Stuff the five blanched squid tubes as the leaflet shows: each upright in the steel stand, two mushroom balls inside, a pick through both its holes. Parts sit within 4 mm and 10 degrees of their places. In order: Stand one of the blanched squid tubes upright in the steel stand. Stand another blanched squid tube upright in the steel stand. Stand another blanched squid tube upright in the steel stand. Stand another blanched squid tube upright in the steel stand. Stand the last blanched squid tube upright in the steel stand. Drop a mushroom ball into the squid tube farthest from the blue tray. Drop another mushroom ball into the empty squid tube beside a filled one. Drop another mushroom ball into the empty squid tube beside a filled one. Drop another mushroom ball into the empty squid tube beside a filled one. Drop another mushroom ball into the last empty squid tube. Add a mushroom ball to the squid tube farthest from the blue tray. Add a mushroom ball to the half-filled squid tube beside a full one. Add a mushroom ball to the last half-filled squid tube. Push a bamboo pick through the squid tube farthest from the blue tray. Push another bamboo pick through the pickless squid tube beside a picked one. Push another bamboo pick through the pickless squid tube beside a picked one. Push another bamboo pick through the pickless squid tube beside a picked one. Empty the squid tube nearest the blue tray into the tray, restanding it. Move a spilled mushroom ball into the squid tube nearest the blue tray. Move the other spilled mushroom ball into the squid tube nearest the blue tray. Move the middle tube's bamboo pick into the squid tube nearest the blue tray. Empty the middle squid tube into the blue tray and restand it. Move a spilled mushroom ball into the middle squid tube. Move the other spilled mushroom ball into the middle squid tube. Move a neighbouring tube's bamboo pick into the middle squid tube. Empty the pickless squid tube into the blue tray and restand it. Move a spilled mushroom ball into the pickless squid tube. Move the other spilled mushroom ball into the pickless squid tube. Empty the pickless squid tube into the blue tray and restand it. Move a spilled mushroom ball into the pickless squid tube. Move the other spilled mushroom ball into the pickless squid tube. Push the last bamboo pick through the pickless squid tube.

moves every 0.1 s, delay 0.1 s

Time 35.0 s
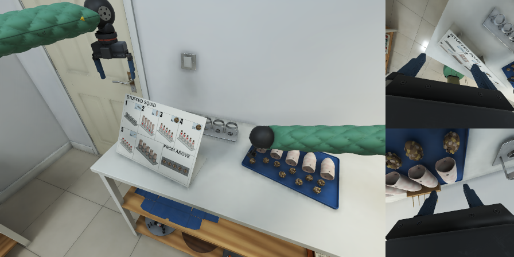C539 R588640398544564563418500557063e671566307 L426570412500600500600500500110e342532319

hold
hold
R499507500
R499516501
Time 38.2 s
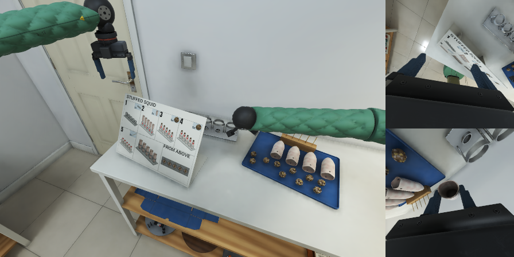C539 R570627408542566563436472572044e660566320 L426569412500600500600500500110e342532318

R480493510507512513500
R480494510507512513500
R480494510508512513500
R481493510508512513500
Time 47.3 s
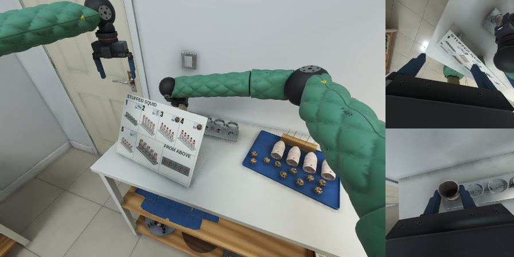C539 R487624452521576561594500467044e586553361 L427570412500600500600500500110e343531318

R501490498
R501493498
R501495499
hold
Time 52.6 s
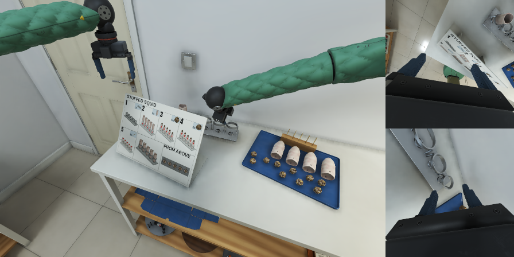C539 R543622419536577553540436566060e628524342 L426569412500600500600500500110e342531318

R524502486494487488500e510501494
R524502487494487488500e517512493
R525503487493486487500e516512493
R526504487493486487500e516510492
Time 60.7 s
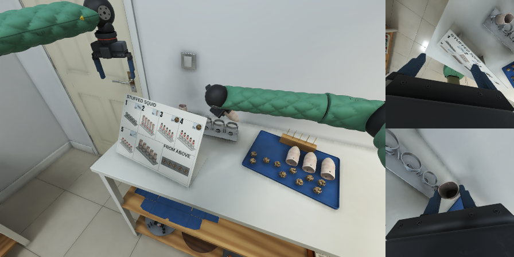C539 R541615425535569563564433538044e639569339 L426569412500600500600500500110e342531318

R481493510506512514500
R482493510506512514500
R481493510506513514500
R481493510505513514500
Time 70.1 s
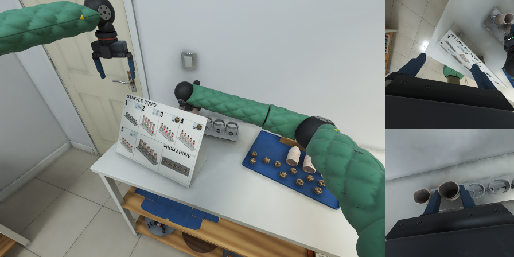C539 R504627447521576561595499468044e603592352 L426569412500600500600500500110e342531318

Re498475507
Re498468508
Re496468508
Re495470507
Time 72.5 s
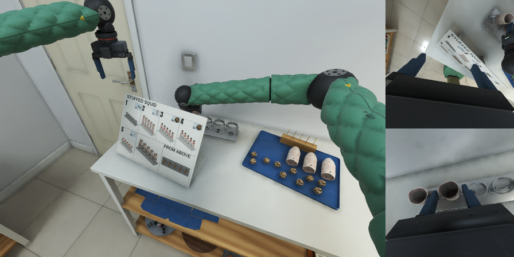C539 R504631447521576561595499468057e602555357 L427569412500600500600500500110e342532318

R501497497
R499487492
R498476486
R504468477e508485497
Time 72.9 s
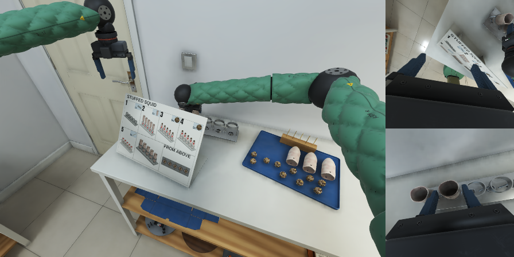C539 R503630445521576561595499468057e602554357 L427570412500600500600500500110e342532318

R514468470500498499500e516482494
R526480471498494495500
R534495475495489491500
R534503481493487488500
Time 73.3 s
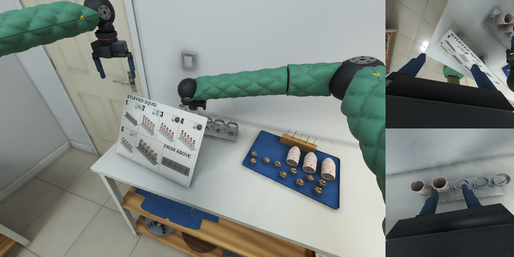C539 R510618434521576562596494474057e611546354 L427569412500600500600500500110e343532318

R529503485493486488500
R525502486494485488500e513491493
R524502486494485488500e512490493
R525502486494486488500
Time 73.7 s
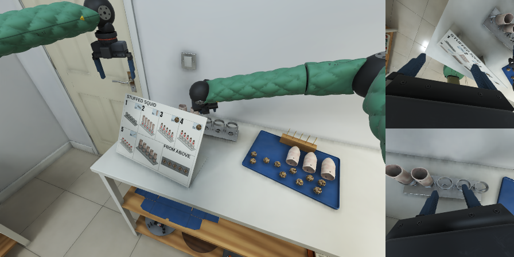C539 R521620428522578559597476496057e621541349 L426570412500600500600500500110e342532318

R525502486494486488500
R525502486494486488500
R525502487493485488503
R524502487493486488500
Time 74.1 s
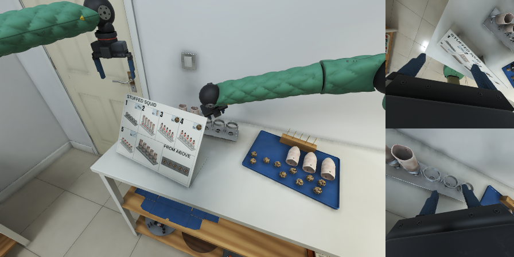C539 R531621423524579557589459519057e628537345 L426569412500600500600500500110e342532318

R524502487494486488500e509491493
R524501486494486488500e510490492
R524501486494486488500e510492492
R524501486494486488500e510494492
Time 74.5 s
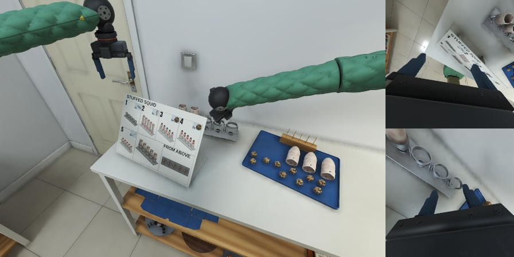C539 R540623418525579555577449538060e634532340 L426569412500600500600500500110e342532318

R525502486494486488500e510494492
R525502487494486489500e509494492
R524502487494485489500e508493492
R525502487494486488500
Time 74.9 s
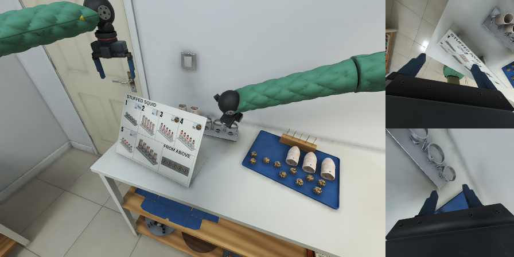C539 R551624412528580554554441560060e640527335 L426569412500600500600500500110e342532318

R524502486494486488500
R524501487494486488500e514508491
R524501487494486488500e519514489
R525503486494486488500e517513489
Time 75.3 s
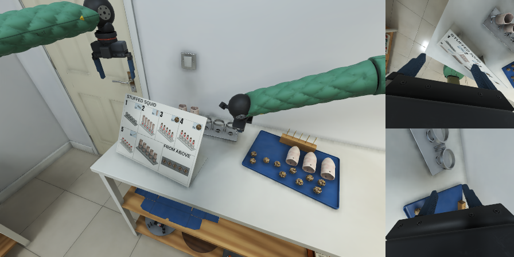C539 R560625408530579553532439572060e646525329 L426569412500600500600500500110e342532318

R524501487494486488500e518514488
R524501487494486488500e516511488
R524502487494486488500e513505489
R524502487494486488500e516511487
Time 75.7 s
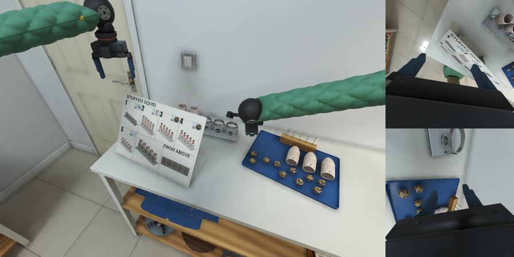C539 R571626402533578553502443582060e655530322 L426569412500600500600500500110e342532318

R524501486494486488500e518512485
R524502486494485488500e516511485
R523501487494485488500e517514484
R524502487494486488500e516512484
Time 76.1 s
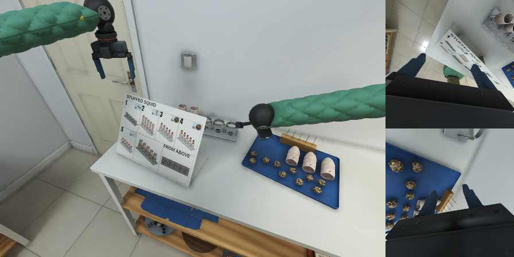C539 R579627397535577553478451585060e663533315 L426569412500600500600500500110e342532319

R524502487494486488500e513510485
R524501488494486488500e512506485
R523501487494486488500e514511483
R523501487494486488500e514514482
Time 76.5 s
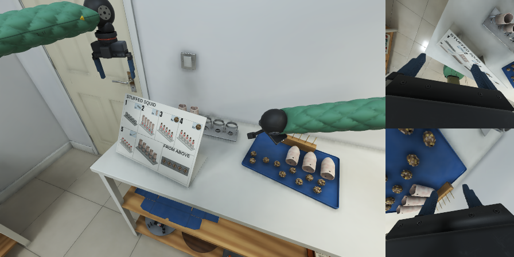C539 R591629392537575554450467580060e671537306 L426569412500600500600500500110e341532319

R524502486494486488500e515512480
R523501488495486488500e514515480
R524501487494486488503e513514479
R527503484494486488500e515513474
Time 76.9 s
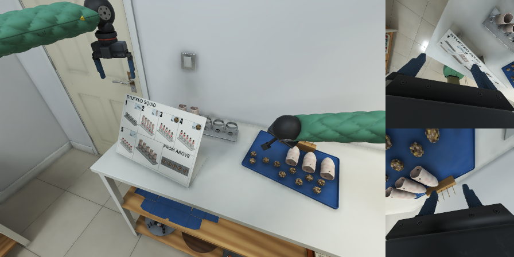C539 R601630387539573556430484569060e678542295 L426569412500600500600500500110e341532319

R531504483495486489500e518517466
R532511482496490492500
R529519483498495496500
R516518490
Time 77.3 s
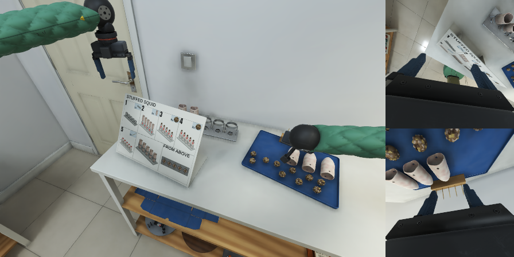C539 R613634380539572557418499557063e686549279 L426569413500600500600500500110e341532319

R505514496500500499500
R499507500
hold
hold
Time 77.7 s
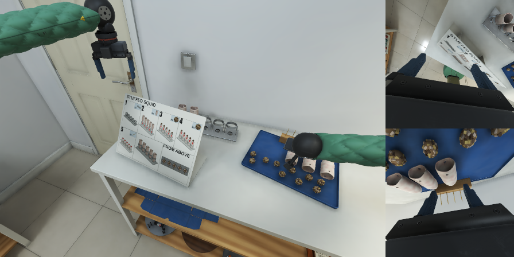C539 R616639379539572557417500556063e687552276 L426569413500600500600500500110e341532319

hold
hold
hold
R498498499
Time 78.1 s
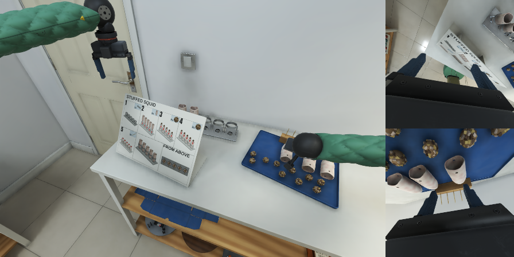C539 R616639379539572557418500557063e688552276 L426569413500600500600500500110e341532319

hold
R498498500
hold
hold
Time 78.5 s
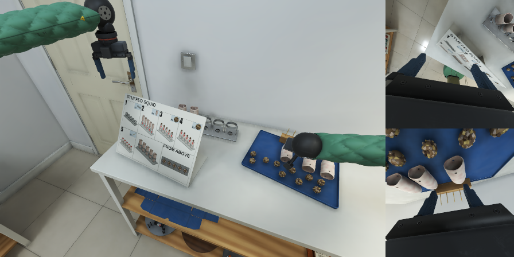C539 R616639379539572557418500557063e688552276 L426569413500600500600500500110e341532319

hold
R494504503500496500500
R489510507500492500500e495506513
R488521509500492500500e495514515
R490529508500493500500
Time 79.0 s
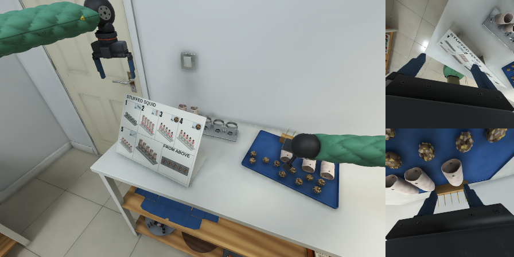C539 R615641380537572559416500554063e687552278 L426569413500600500600500500110e341532319

R494528504
R497519500
R499511498
R499504498
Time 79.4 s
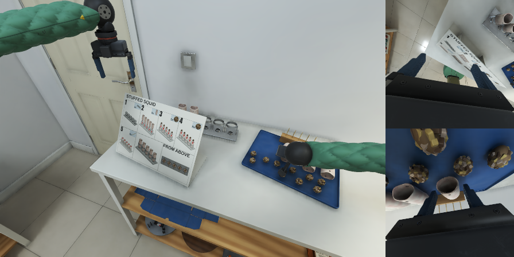C539 R611652383533572561412500547063e685557282 L426569413500600500600500500110e341532319

hold
hold
R499498500500500500479
hold
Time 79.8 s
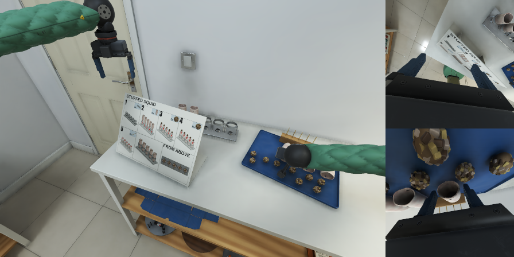C539 R611654383533572561412500547063e685558283 L426568413500600500600500500110e341532319

hold
hold
hold
hold
R500485499500500500490
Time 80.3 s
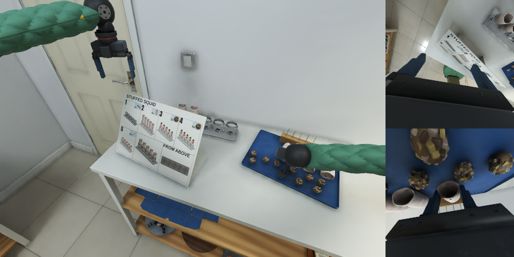C539 R611654383533572561412500547045e685557283 L426569413500600500600500500110e341532319

R499469499
R496454500e502487495
R492448503501500500490e499484501
R482454510503504503490e492486517
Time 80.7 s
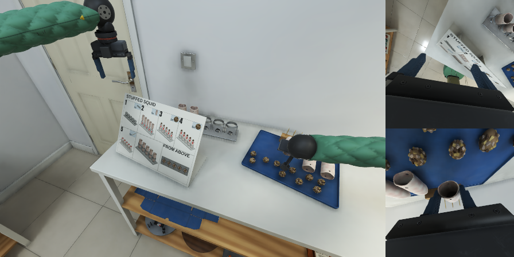C539 R610641383532572561412500547044e686555279 L426569413500600500600500500110e341532319

R473466517504508506490e486490533 Le505502506
R472479518506511509500e483496536
R475487515507513511500e485497532
R480494510508513511500
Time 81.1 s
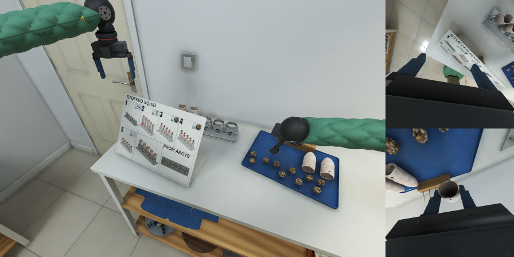C539 R601629390533571562419488557044e683550287 L426569413500600500600500500110e342532319

R481491510508514512500
R482493509508514512500
R482492511508513512500
R482493511508513512500
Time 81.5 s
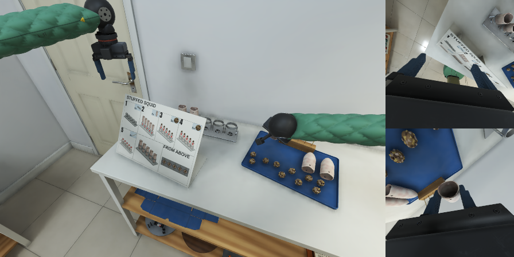C539 R593627395533570563436468570044e679552296 L426570412500600500600500500110e341533319

R482494511508513512500
R482493510508513512500
R481493510507514513500e484504523
R482492510507513513500
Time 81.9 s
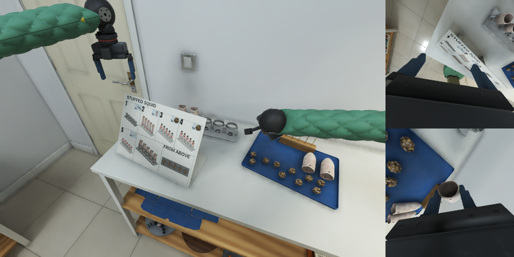C539 R585625400533569564458450576044e674555303 L426570412500600500600500500110e341532319

R482492510507513512500
R482493510508513513500
R482494510508513513500
R483494510507513513500
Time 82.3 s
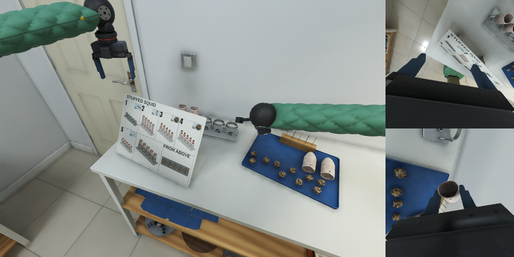C539 R578622404532569565484436575044e670556310 L426569412500600500600500500110e342532319

R482493511507513513500
R481493510507513513500
R482492510507513513500
R482493510507513513500e484508518
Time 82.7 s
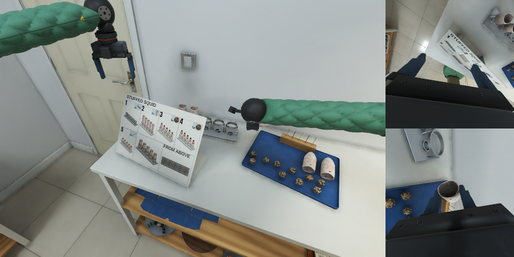C539 R571620409532569565508429570044e665560316 L426569412500600500600500500110e342532319

R482493510507513513500e482508519
R482493510507513513500e484510517
R483494510507513513500e484512516
R482493511507512513500
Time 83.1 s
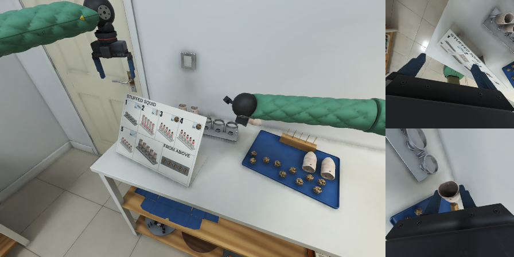C539 R563617414531568566538427557044e659563322 L426569412500600500600500500110e342532318

R483493510507512513500
R482493510507513514500
R482493510507513514500
R482493510506513514500
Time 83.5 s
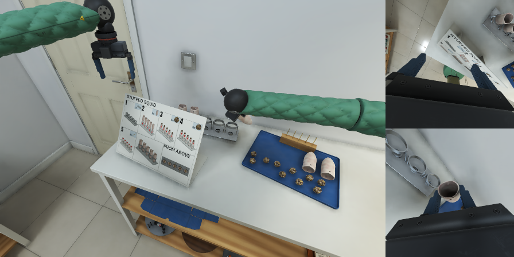C539 R556615418530568567559432543044e653567327 L426569412500600500600500500110e342532318

R483493510506513514500
R483493511506513514500
R483494510506513513500
R482493510506512514500
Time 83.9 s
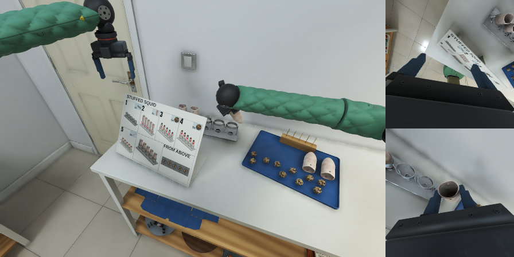C539 R549613423529569567579443524044e647572332 L426569412500600500600500500110e342532318

R483493510507512514500e480511513
R483493510506513514500
R483493510506513514500
R482493510505513514500
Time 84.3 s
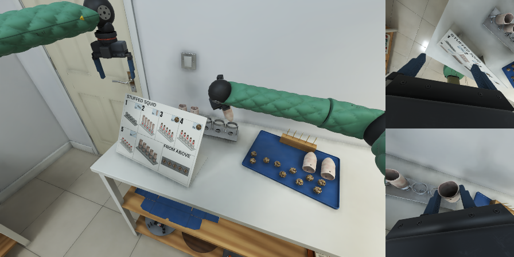C539 R540610429528569567592462501044e640576337 L426569412500600500600500500110e342532318

R483493510505513514500
R483494510505512514500
R482493511506513514500
R477491513506513515500
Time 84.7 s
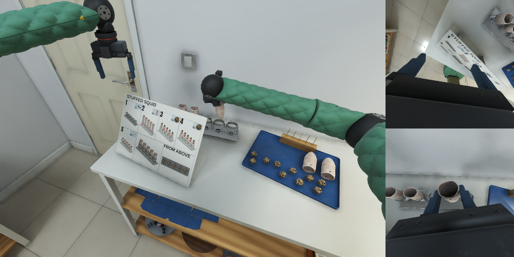C539 R532608433526569567597482481044e633581340 L426569412500600500600500500110e342532318

R474493515505512513500
R476501514503508509500
R481510512
R490512506501501501500
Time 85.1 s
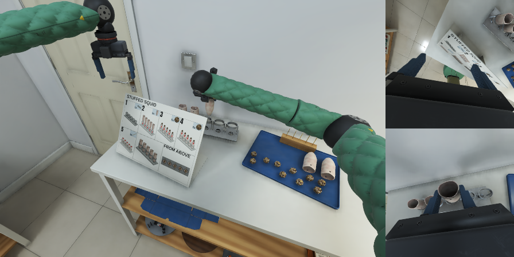C539 R522608440525570567594499466044e621586346 L426569412500600500600500500110e342532318

R497510501
R501505498
R502502498
R501501499
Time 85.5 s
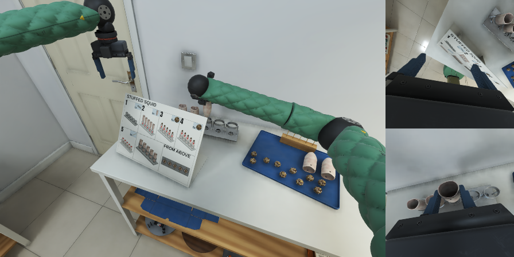C539 R520612441525569567594500466044e619589346 L426569412500600500600500500110e342532318

R501502499
hold
hold
hold
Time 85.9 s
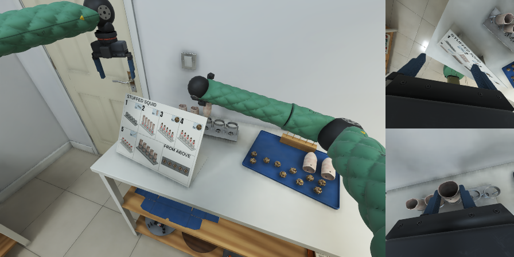C539 R520614441525569568594500466044e619590346 L426569412500600500600500500110e342532318

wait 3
R502498499
hold
R502498498
hold
